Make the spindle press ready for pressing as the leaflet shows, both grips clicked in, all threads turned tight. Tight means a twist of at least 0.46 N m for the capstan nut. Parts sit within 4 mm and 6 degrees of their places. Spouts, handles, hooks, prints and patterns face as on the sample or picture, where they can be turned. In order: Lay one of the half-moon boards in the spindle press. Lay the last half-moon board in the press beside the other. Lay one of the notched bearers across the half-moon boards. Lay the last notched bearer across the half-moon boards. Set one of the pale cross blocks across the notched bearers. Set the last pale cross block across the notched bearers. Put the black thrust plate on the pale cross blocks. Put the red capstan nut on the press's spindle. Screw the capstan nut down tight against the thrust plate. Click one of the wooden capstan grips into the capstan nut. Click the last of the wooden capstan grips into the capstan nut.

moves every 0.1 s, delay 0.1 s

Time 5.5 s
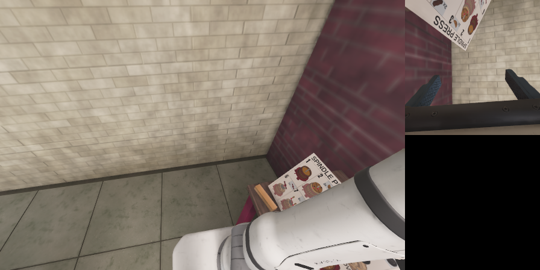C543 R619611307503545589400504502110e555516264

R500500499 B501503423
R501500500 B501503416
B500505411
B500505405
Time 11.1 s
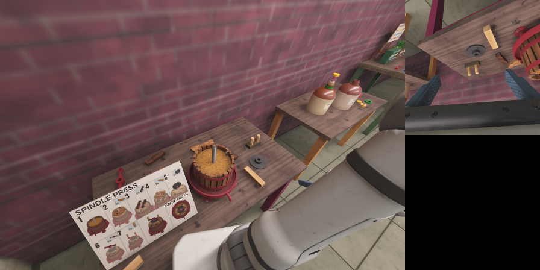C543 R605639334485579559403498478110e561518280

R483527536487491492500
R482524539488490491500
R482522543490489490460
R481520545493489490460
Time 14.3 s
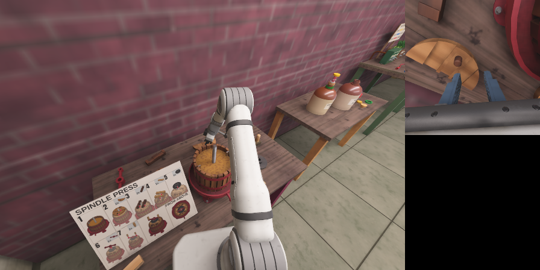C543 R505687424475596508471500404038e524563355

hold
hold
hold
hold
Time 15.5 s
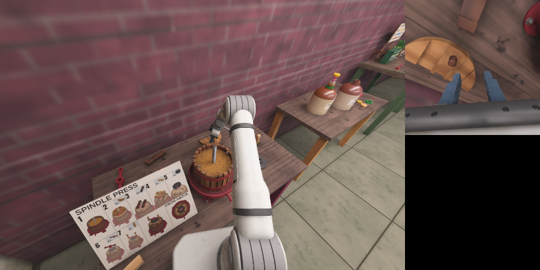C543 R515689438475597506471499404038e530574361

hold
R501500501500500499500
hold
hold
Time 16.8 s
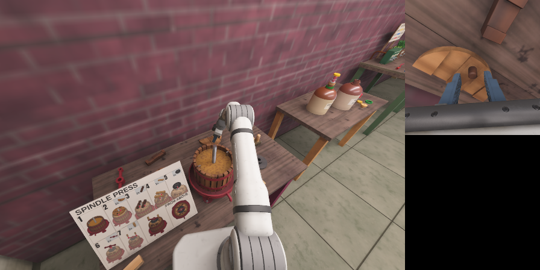C543 R519698445476597506471499404038e532587365

R499506500
hold
hold
R500499500500501500462
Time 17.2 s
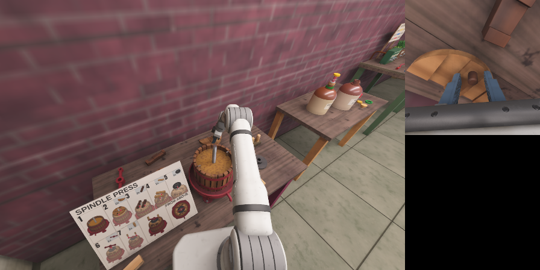C543 R519700445476597506471499404038e531588365

hold
hold
hold
hold
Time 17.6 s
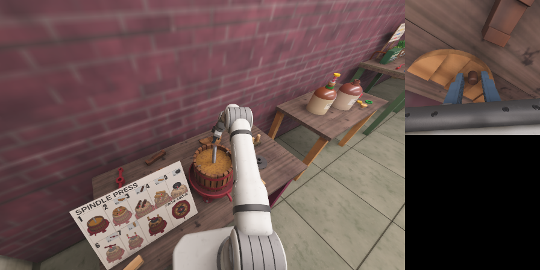C543 R519700445476597507470499404016e531588365

hold
hold
hold
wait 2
R500493499
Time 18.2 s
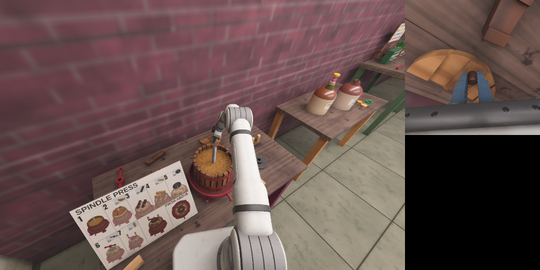C543 R519700445476597507470499404015e531588365

R500485499
R500472498501500501500
R500461497
R501451494500499500500
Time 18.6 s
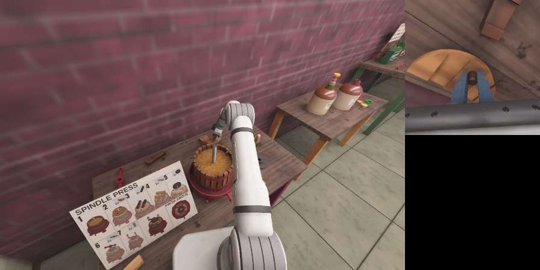C543 R519689444475596508470500404015e532579363

R501447492
R500446491
R500446490
R500445490
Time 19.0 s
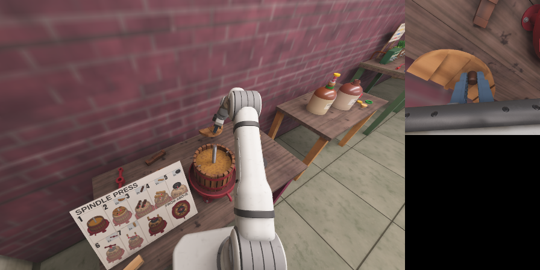C543 R519664440475597507471500404015e532563355

R501445490
R501446490500499500500
R500446490
R500446487
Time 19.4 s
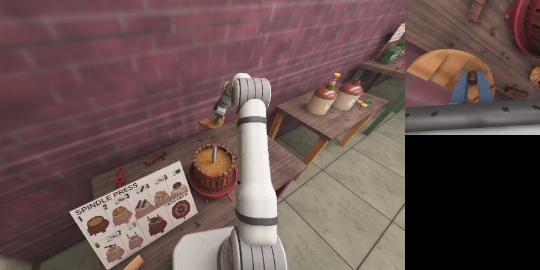C543 R519643436475597507472500404015e532550346

R501448483499499499500
R501451476
R501456470
R501463461
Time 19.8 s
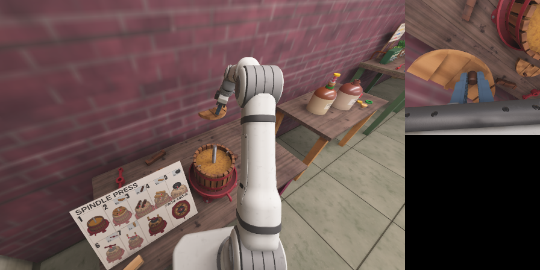C543 R519623427476597506473499404015e531537334

R502470455
R502480450500499500500
R503488447
R502494445
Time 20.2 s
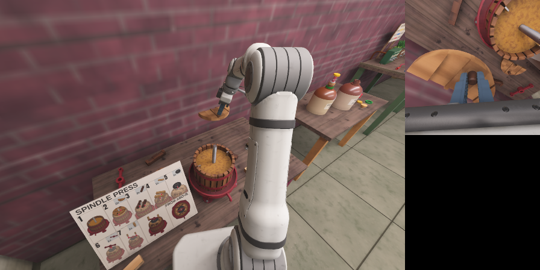C543 R520613406476597507473500404015e532524315

R502497445499499501500
R502499445
R502500445
R502500445
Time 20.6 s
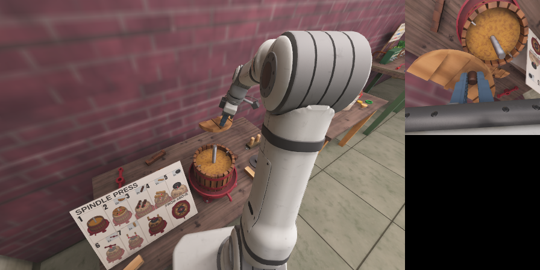C543 R521613383475597506474499403015e532516294

R502500445
R503501446500499499500
R503504447
R502517454
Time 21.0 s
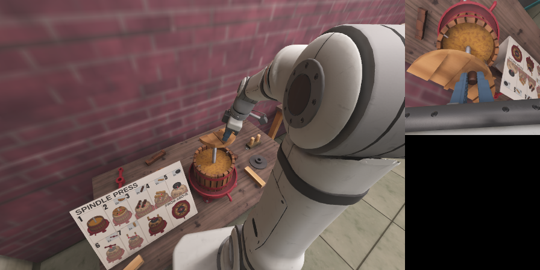C543 R522613360476597506475500403015e531513273

R501531465
R500544485499499500500
R500550502
R500550510
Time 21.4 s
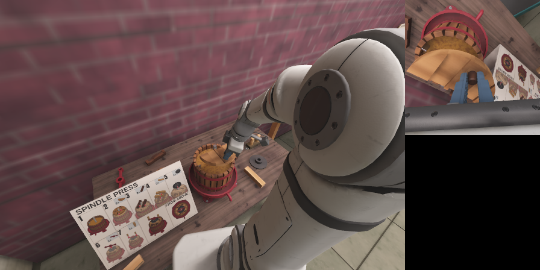C543 R522630351476597505476499403015e531513277

R500544510500500501500
R500531506
R501519502
R501508500
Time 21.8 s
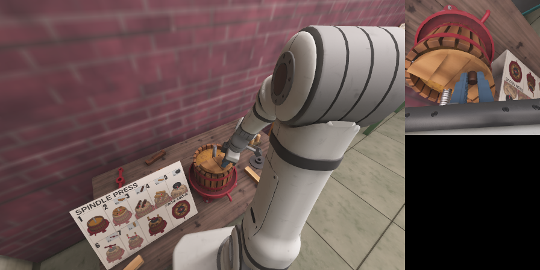C543 R522645354475597505476499403015e532516292

R500502500500500499500
hold
hold
hold
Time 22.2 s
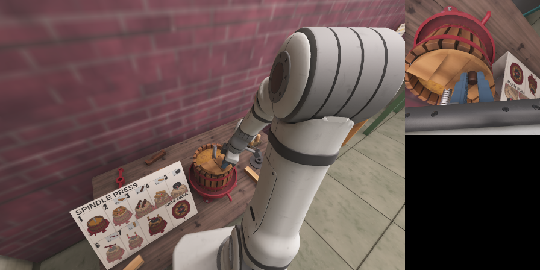C543 R522645354476597505476499403015e532516293

R499501503
R497503507
R497504509
R497504508
R498504505
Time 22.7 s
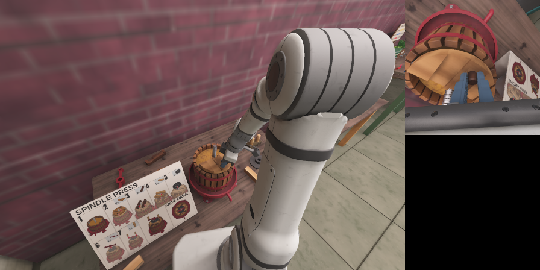C543 R521647357476597505476499403015e532517296

R499505502
R500508500
R501510499
R501512500
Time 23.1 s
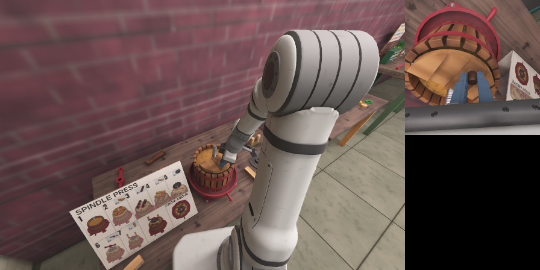C543 R521650358476597505476499403015e532518300

R500512500
R500512499
R500510500
R500508500
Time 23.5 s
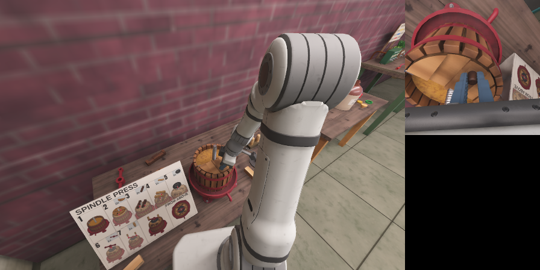C543 R521656358476597505476499403015e533520305

R500506500
R500504500
hold
hold
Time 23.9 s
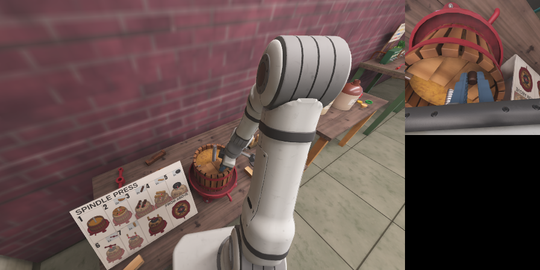C543 R521657358475597505476499403015e533520306

R500502500500500500510
R500502499500500500508
hold
R500500500
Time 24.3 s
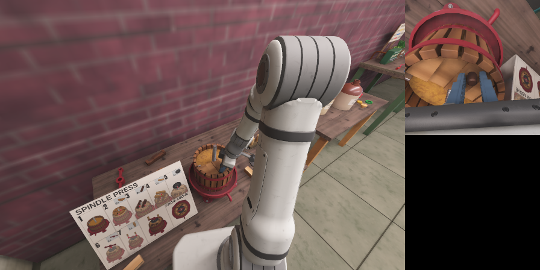C543 R521657358475597505476499403023e533521307

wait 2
R500494500
R499487499499499500500
R498476499500499500500
R495470498501498500500
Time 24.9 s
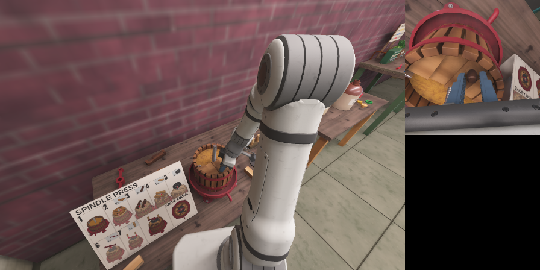C543 R521654357475597504477498403023e532519301

R485477493503492499500
R474490488505486498500
R468498487505483498500
R469500490505482498515
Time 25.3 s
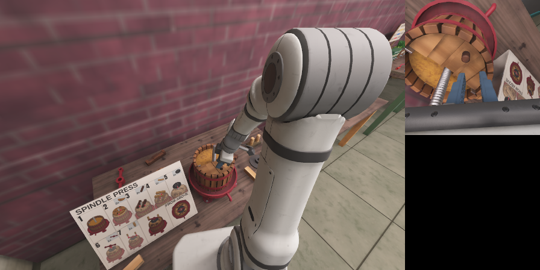C543 R513646354476597506491504401023e529516292

R472499497505482498500
R473498506505482499500
R473498515505482499500
R473498521505481499500
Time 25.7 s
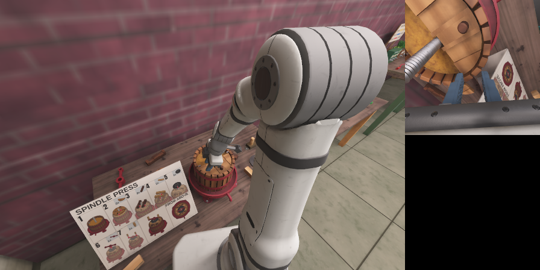C543 R501646354477597507517511402038e525516293

R472498523505481499500
R471498522505482499500
R470498521505482498500
R468498521505482498500
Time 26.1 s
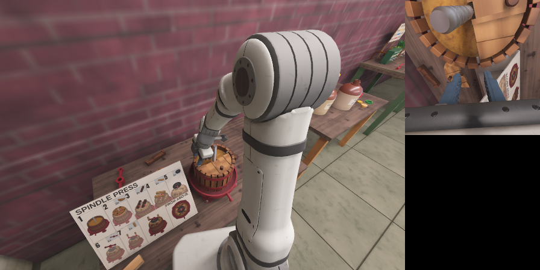C543 R489645363477597508544517412038e520519300

R467499520505482499500
R466499518505482499500
R465499516505482499500
R464499515505482499500
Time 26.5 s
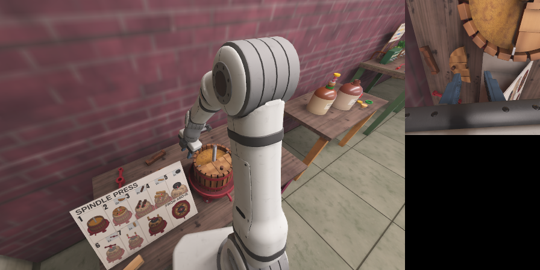C543 R475645372478597509566522428038e513522306

R463500514505482499500
R462500512505481498500
R460500510505481498500
R460501509506482499500
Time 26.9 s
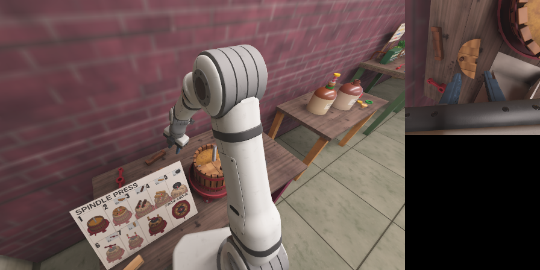C543 R459645377478597509584524451038e505526311

R459501507506482499500
R460501506505482499500
R462504504505482499500
R466508503506482498500
